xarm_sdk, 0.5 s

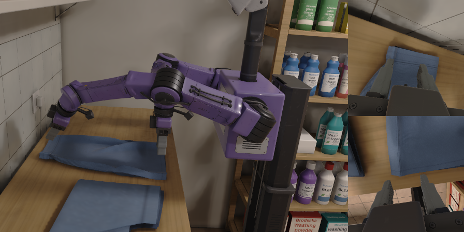R 350 118 979, 0 0 -100, 8 -100 0, 50. L 748 62 991, 50 -34 -80, 7 -90 42, 45. Base. Camera 363 1209 1492, -4 -94 -34, -100 2 8
right.set_servo_cartesian([349.8, 118.3, 979.5, -179.9, -0.1, 4.4])
right.set_gripper_position(456)
left.set_servo_cartesian([748.0, 61.8, 990.8, 152.1, -25.1, 17.0])
left.set_gripper_position(403)
base.move(0.0, 0.0, 0.0)

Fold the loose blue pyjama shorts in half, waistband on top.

right.set_servo_cartesian([351.5, 113.2, 979.5, -179.9, -0.1, 3.7])
left.set_servo_cartesian([748.8, 50.1, 990.4, 152.2, -25.1, 16.1])
